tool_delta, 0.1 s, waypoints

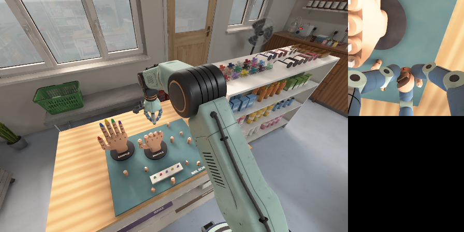R -110 542 548, 1 100 0, -14 1 99, 16, tips 0 -16 146, 14 7 146, -14 8 146. Base. Camera 712, 0 68 73, 100 0 0

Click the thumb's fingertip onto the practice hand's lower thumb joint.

R538458484501500442485t500511494i486493492m514492492 B500500500
